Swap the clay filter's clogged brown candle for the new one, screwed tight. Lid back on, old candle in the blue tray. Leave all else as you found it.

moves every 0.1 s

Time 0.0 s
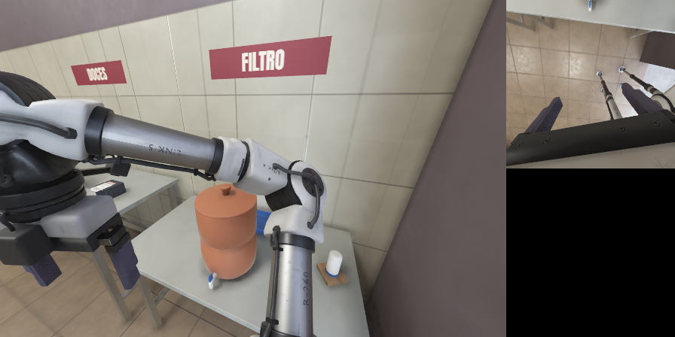C523 R443561291501600500600499497110e519539320 E502523

hold
E500510
E500535
E500565
E500586
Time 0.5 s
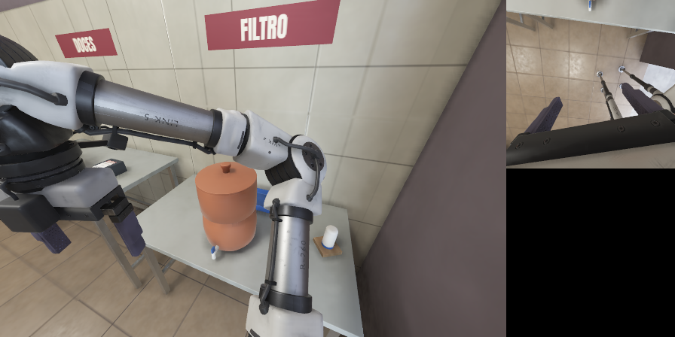C532 R443557292501600500600499497110e520536320 E502532

E500587
E500566
hold
hold
hold
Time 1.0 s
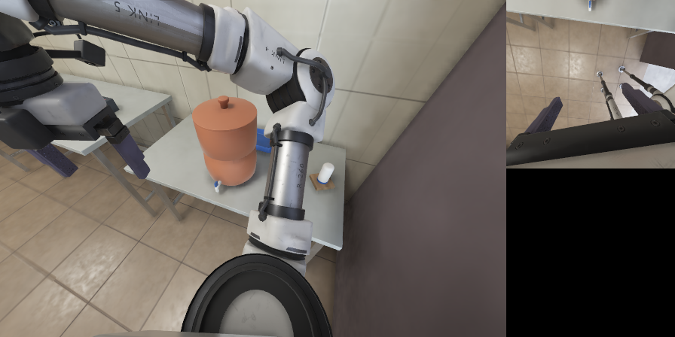C548 R443552294501600500600499497110e520530323 E502548

hold
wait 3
R500498500
R500492500e500492500
R500485500e500484500
R500479500e500479500
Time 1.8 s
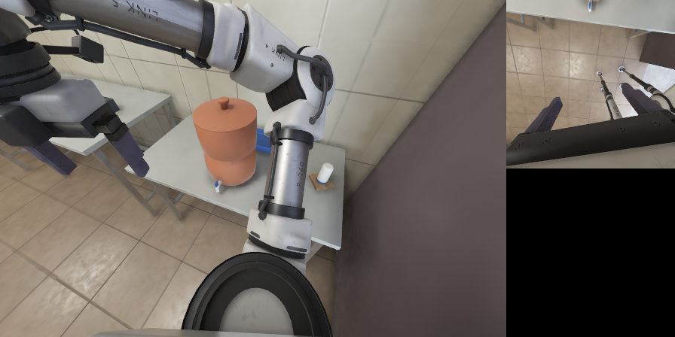C548 R443551294501600500600499497110e520528323 E502548

R500474500e499477499
R500474500e499477499
R500478500e499479500
R500480500e500480500
R500481500e500480500
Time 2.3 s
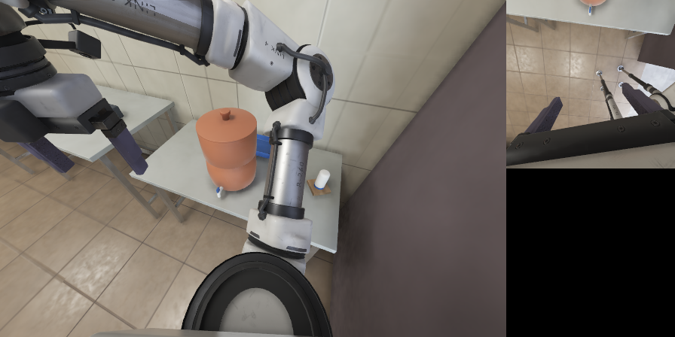C548 R443550294501600500600499497110e519529323 E502548

R500480500e500480500
R500480500e500480500
R500481500e500480500
R500481500e500480500
R500484500e501482501
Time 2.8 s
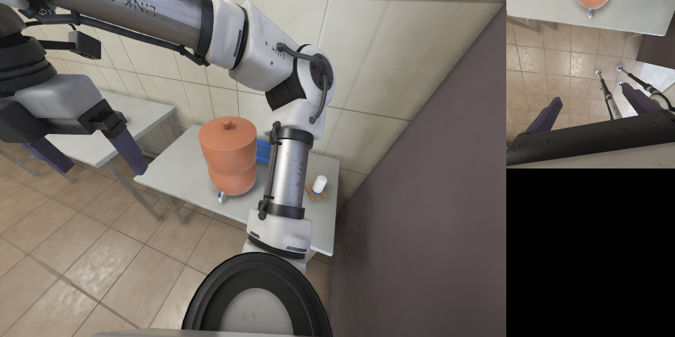C548 R443550294501600500600499497110e519528323 E502548

R500490500e501486502
hold
hold
hold
hold
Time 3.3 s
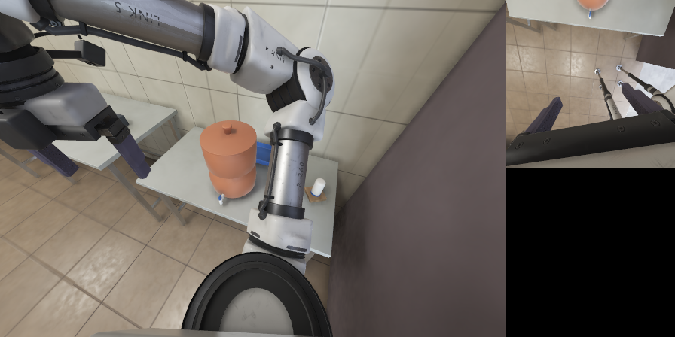C548 R443552294501600500600499497110e520530323 E502548

hold
B501501499
B504505495
B510512489
B515519483
B520524478
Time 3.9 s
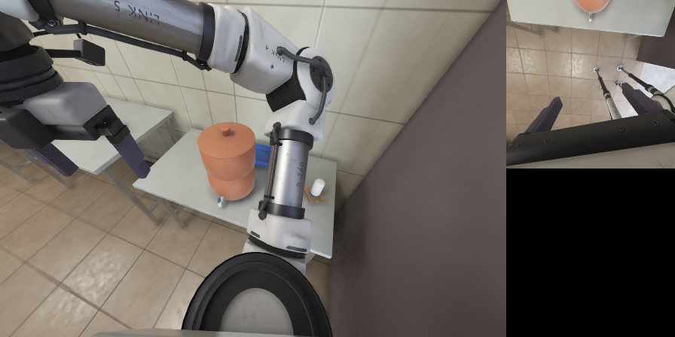C548 R443552294500600500600500497110e519530325 E502548

B525529474
B529533470
B532537466
B533539464
B534540463
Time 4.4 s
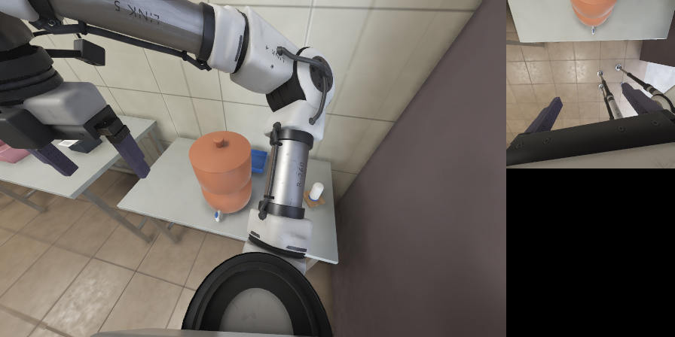C548 R443552294501600500600499497110e520530323 E502548

B535540463
B534539464
B532537466
B529534468
B526530472
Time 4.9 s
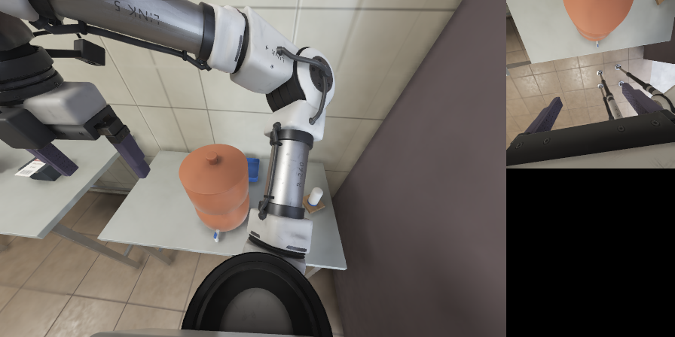C548 R443552294501600500600499497110e520530324 E502548

B522525476
B517520482
B511514487
B506507493
hold
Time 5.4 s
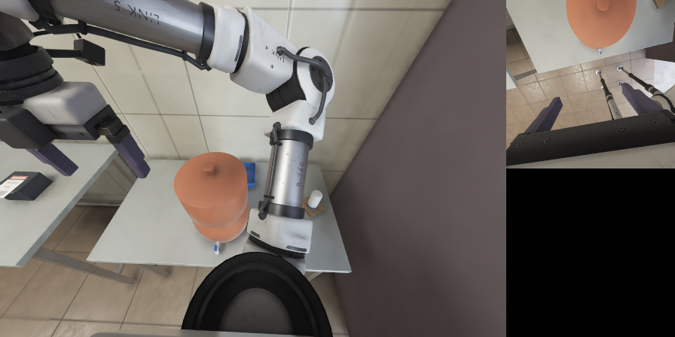C548 R443552294501600499600499497110e520530323 E502548

hold
hold
hold
hold
hold
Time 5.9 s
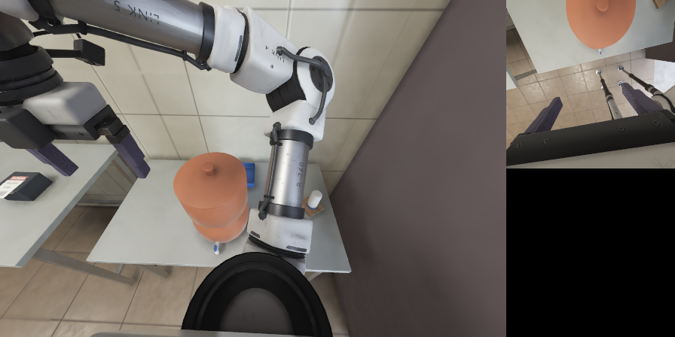C548 R443552294501600500600499497110e520530323 E502548

hold
R505505510500504500465
R510510521500509500500
R514517532500513500500
R516523538500515500500
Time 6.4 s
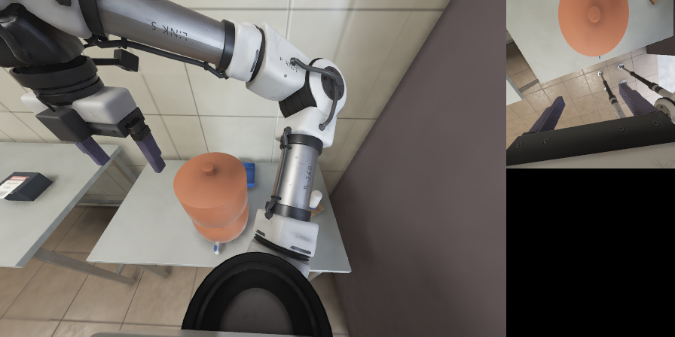C548 R447557304501600499598499483093e526534324 E502548

R518526540500516500500
R518527541501517500500
R518527541501517500500
R518527540501517500500
R518527540500517500500e524506490
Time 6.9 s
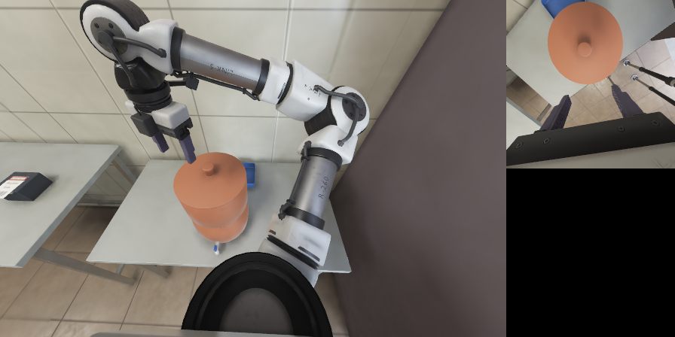C548 R456572326500600499588499453075e540544323 E502548

R518527540500517500500e524497485
R518527539501517500500e519501489
R517526537501516500500
R513522529501512501500
R509516519501509500500
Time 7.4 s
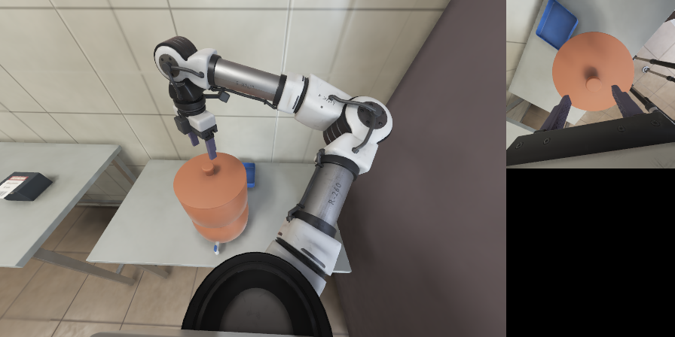C548 R464586344500600499572500431075e549547319 E502548

R504508509
R501502503
hold
hold
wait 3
R498511492
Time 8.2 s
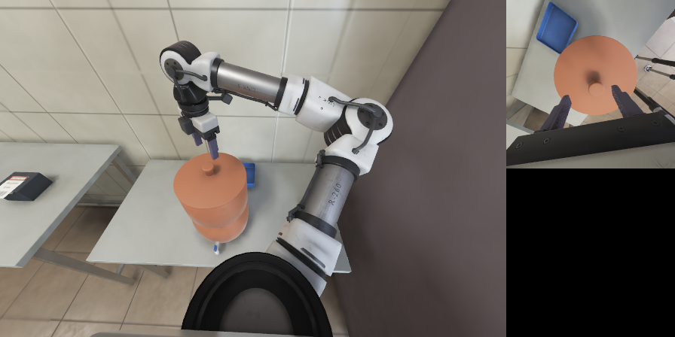C548 R465587345500600500571500429075e549548319 E502548

R496523485
R497531488
R499533495
R500531499
R500525500
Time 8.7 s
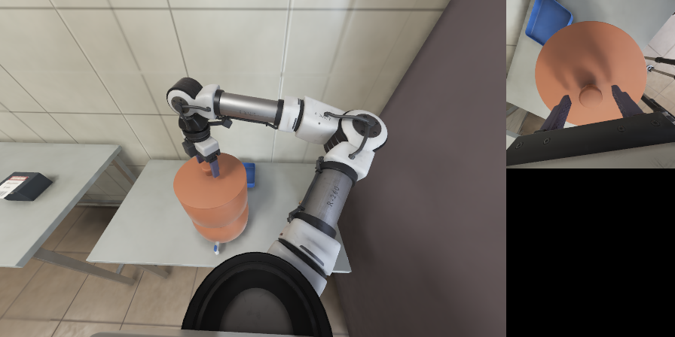C548 R464603341500600500571500429075e551554320 E502548

R500514500
hold
hold
R500500500500500501460
R500500500500500501460
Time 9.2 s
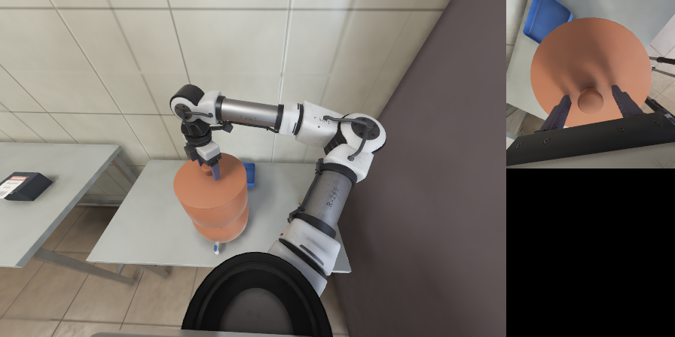C548 R464606341500600500571500429075e552556320 E502548

R500500500500500500460
hold
R500500500500500500460
R500500500500500500460
R500500500500500500461
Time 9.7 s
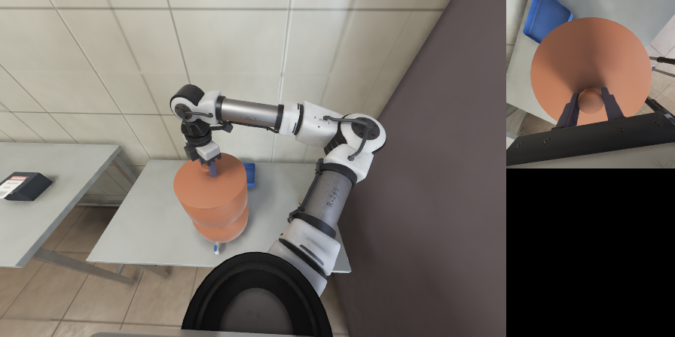C548 R464606341500600500571500429039e552556320 E502548

hold
hold
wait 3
R500489500
R503479499500502500500
R517476495500506500500
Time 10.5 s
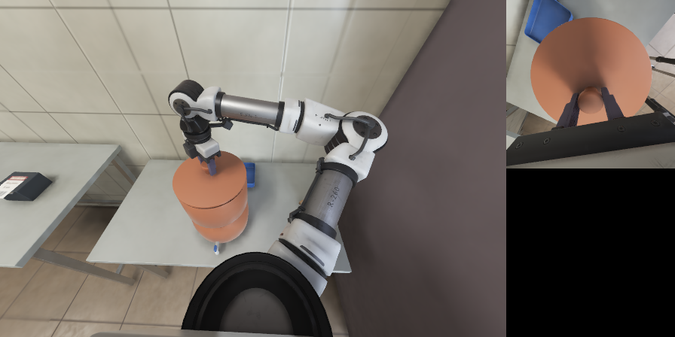C548 R464603341500600500570500429039e552554319 E502548

R533478490500510500500
R545482486500513500500
R551486484500514500500
R553489484500514500500
R554489484500515500500
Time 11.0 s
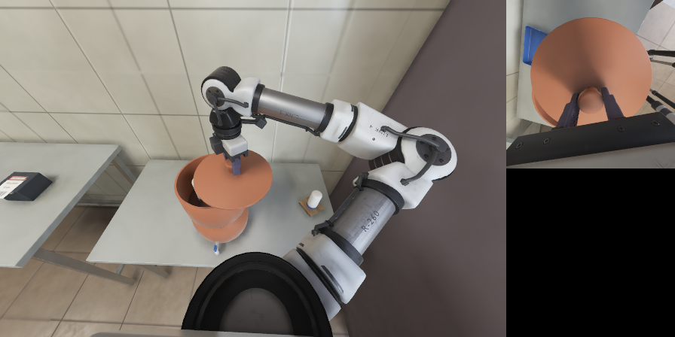C548 R488594334499600500552500414039e571553301 E502548

R554490484500515499500e533494444
R554492483500515499500e528488438
R553497483500514500500e525498439
R553504484499514500500e522510444
R550515486499515500500e516507444
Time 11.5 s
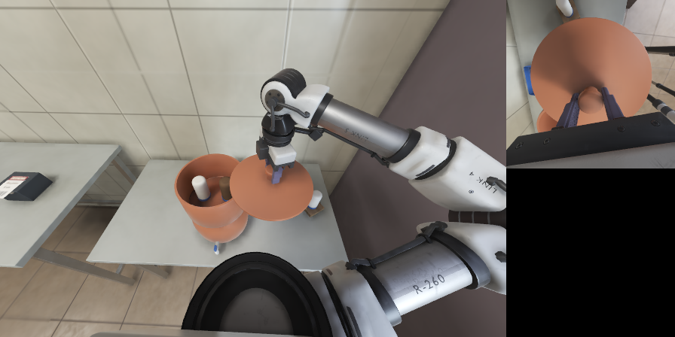C548 R516593326500600500527500404039e586553271 E502548

R545525487500515500500e510502445
R536536489500515499500e508509457
R527544491500514499500e506518471
R517550495499514500500e505521484
R510551497499515501500e504521491
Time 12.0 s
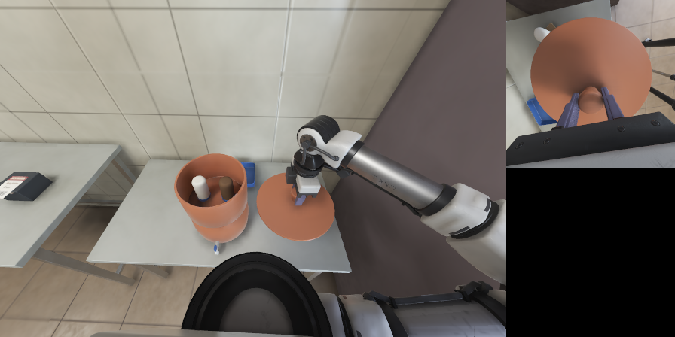C548 R534615321500600500499500400039e590561250 E502548

R504552498500515500500
R501553499500514500500
R500553500500514500500
R500553500500514500500
R499553499500514500500
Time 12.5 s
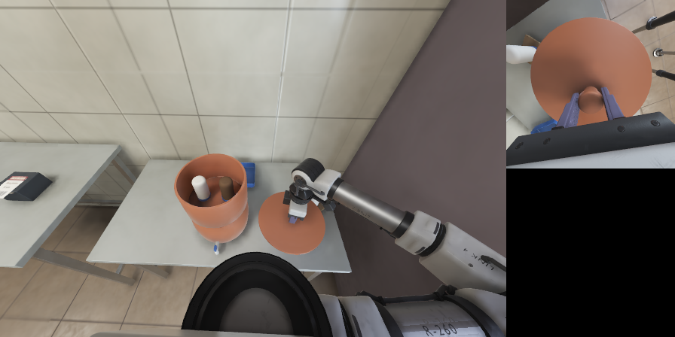C548 R535642321500600500474500403039e592573250 E502548

R499553499500514500500
R499553500500514500500e498537505
R500552500500514501500e495542502
R500549500500514501500e493544498
R500543499500512500500e493536498
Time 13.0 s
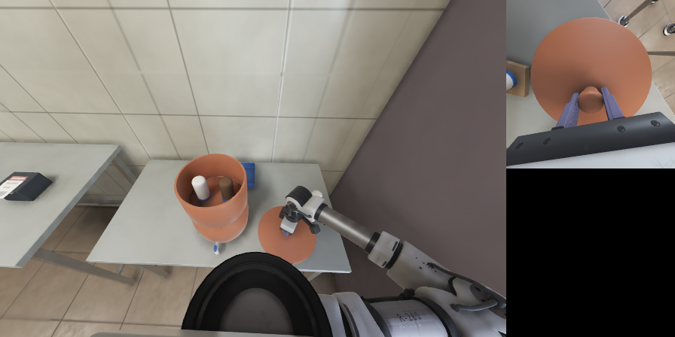C548 R535674321500600500447500415039e590594251 E502548

R499531499500508500500
R499519500
R499511500500501500500
R499507500
R500503500
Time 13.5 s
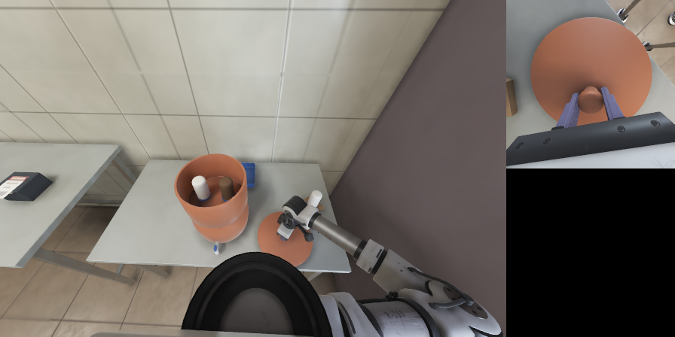C548 R534686321500600500441500419039e588601252 E502548

R500503500
hold
hold
R500505500500500500531
hold
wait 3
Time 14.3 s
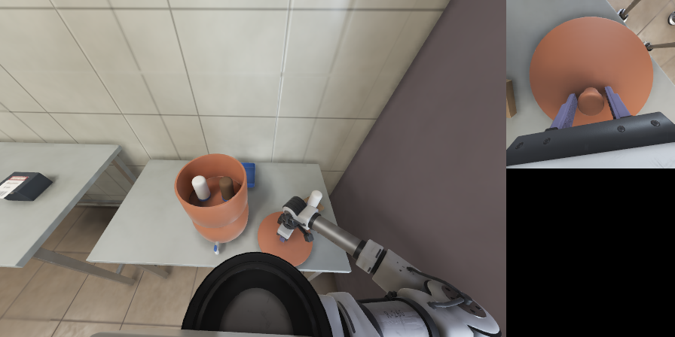C548 R535687321500600500441500419059e588601252 E502548

hold
hold
hold
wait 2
R500486500
R500471500500501500500
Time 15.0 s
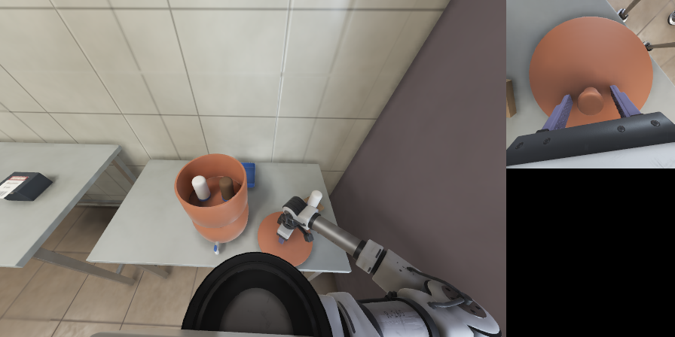C548 R534685321500600500441500419070e589600252 E502548

R500464500500506500500e503487496
R500463500500512500500
R500463500500517500500
R500465500499519500500
R499466500499519501500
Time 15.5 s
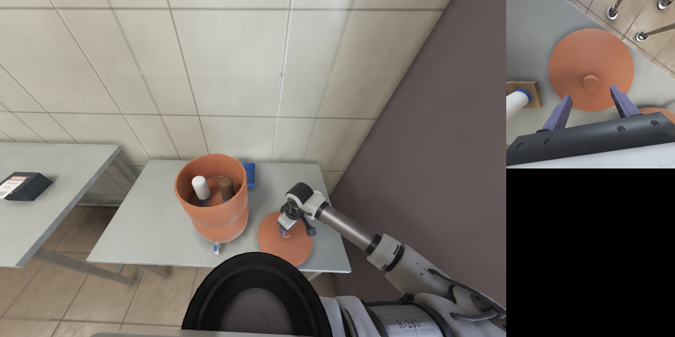C548 R535665321500600500424500435070e590594250 E502548

R498466500500519501500
R499466501500520500500e501494500
R499466501500520500500
R497466501500519500500
R496466501500519500500
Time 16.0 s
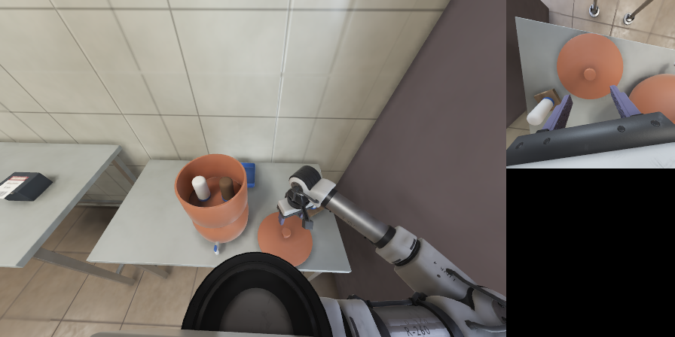C548 R534649321500600500407500463070e591589250 E502548

R495467501500519500500
R495467502500519500500
R494467503500519500500
R492467503499519500500
R490467503499519501500
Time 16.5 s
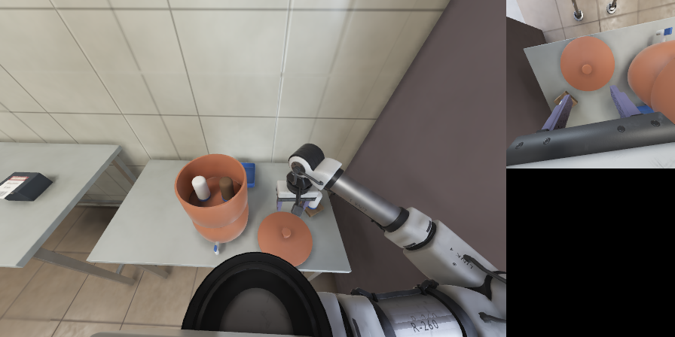C548 R531629322500600500400500502070e591581255 E502548

R489468504500519501500e498472512
R487469504500519500500e497460512
R485470505500519500500
R481473507500519500500
R478476507500519500500
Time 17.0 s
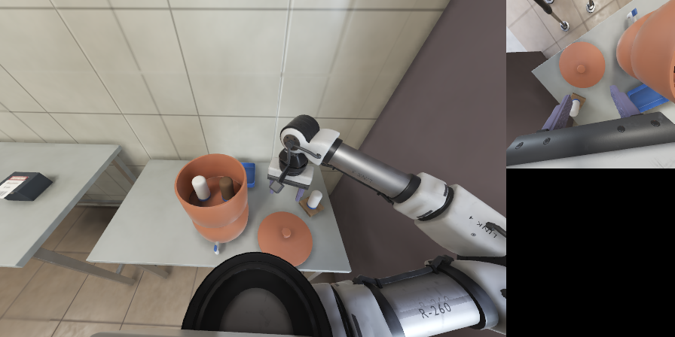C548 R523612324500600500407500537070e590564263 E502548

R475479508500519501500
R472483509500520501500
R470489510500520500500
R468494511500519500500e486487533
R467498511500519501500e485492534
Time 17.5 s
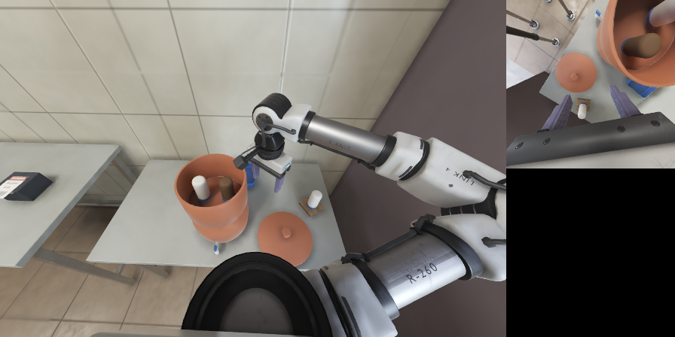C548 R508604329500600500426500567070e583552278 E502548

R467501511500519501500e483489532
R468502511500519500500e481485530
R468502511500519500500
R468502511501519500500e479491529
R467503511501520501500e479496529
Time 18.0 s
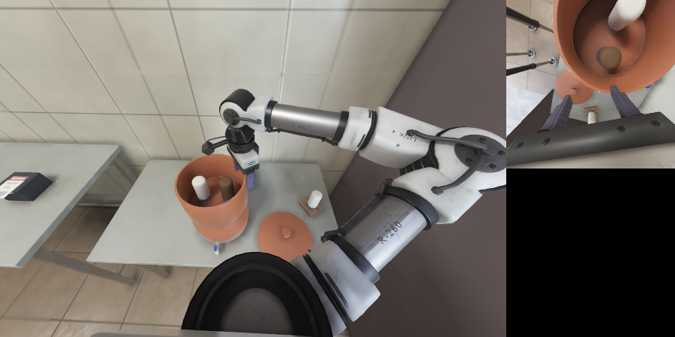C548 R491605335501600500455500589070e572546295 E502548

R467504510500519501500e477495528
R469504510500518501500e476491524
R476504508500515500500e481493518
R483504506500511500500
R491503503
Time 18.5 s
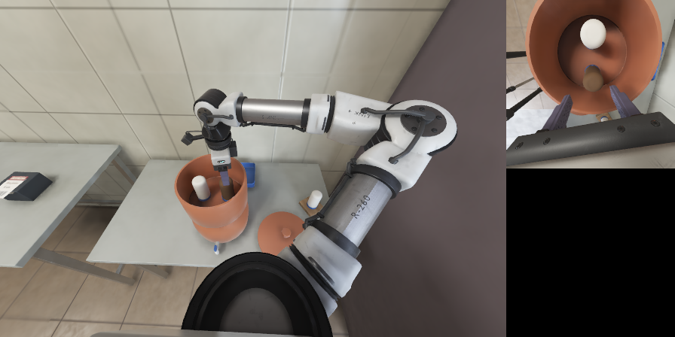C548 R476607339500600499483501599070e561542307 E502548

R498501501501502500500
R500500500
hold
hold
hold
hold
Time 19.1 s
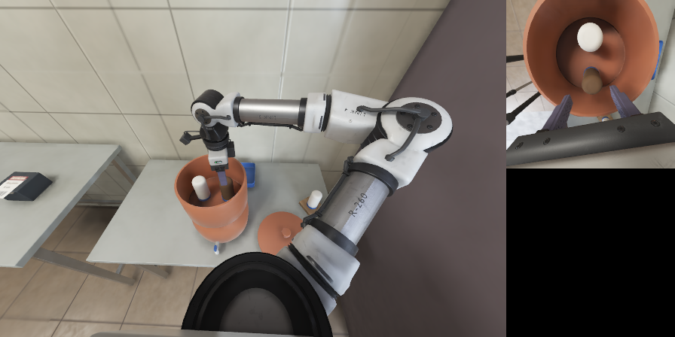C548 R476607339500600500485500599070e560542307 E502548

R500508502500503501500
R500517503500507501500
R500524503499508500500
R500526502500507500500
R500527501500505501500
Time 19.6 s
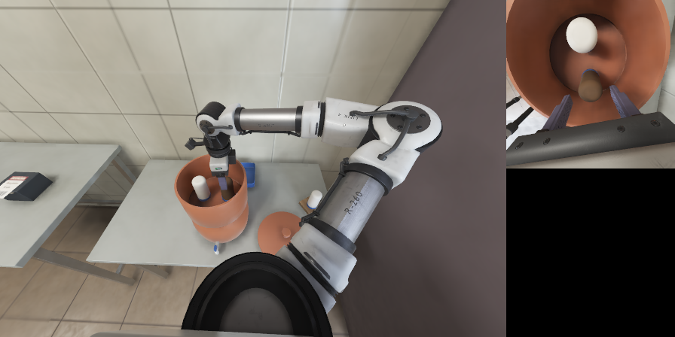C548 R476617340500600500495500600070e560544309 E502548

R501527500
R501524500500500500500
R500519500
R500511500
hold
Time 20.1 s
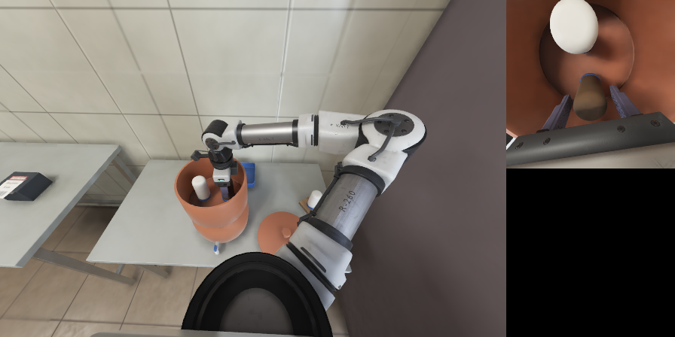C548 R476628340499600500496500600070e560549311 E502548

hold
R500500500500500500460
R500500500500500500460
R500500500500500500460
hold
R500500500500500500460
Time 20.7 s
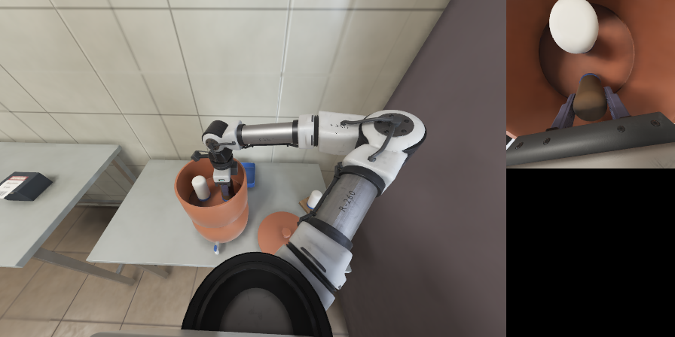C548 R476628340499600500496500600050e560549311 E502548

R500500500500500500490
R500500500500500500490
R500500500500500500490
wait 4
R500500500500478500500
R500500500501455499500
R500500500501446499500e503515503
